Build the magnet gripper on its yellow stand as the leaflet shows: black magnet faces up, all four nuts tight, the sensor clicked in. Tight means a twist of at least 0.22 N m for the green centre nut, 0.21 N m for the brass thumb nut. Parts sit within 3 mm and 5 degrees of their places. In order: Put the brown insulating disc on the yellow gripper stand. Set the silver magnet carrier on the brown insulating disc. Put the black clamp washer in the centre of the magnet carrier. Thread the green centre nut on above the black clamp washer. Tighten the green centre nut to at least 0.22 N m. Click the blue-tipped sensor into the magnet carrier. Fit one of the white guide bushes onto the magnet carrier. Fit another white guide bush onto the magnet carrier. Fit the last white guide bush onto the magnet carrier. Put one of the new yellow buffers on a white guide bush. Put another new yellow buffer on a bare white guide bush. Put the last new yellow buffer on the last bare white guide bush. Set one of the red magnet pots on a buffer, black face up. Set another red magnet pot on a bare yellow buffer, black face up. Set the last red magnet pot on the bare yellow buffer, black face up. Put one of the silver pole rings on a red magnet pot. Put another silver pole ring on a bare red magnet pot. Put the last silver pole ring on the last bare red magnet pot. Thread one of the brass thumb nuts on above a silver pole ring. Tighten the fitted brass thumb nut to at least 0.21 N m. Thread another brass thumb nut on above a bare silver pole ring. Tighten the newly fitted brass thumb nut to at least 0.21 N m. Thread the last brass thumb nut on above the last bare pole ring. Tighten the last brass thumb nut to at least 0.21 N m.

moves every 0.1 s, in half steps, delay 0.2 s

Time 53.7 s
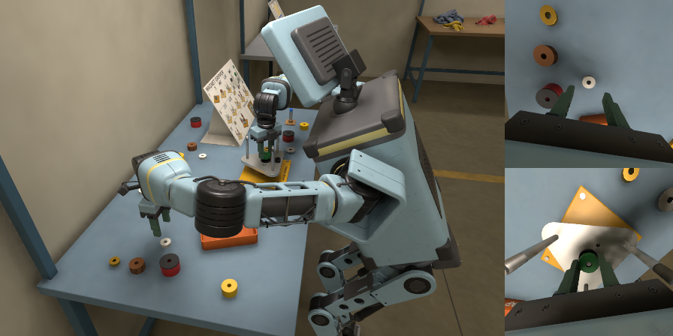C533 R508670530500600500587500549034e545619597 L430674436500600500521500598053e480607380

R500502500500564500508e503492503
R500500500
hold
R500500500500492500500
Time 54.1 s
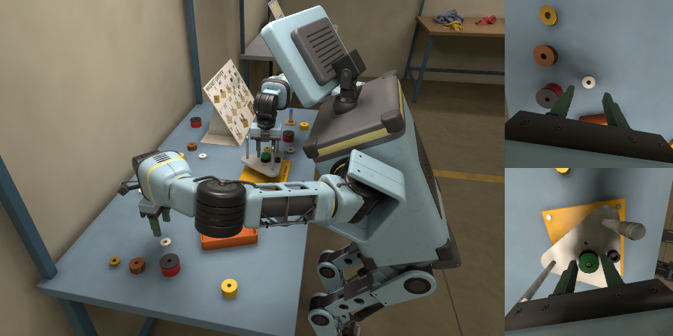C533 R508671530500600500599500483042e546618597 L430674436500600500521500598053e481607379

R500500500500454500500
R500500500500412500500
R500500500500392500500
R500500500500388500500e498502499
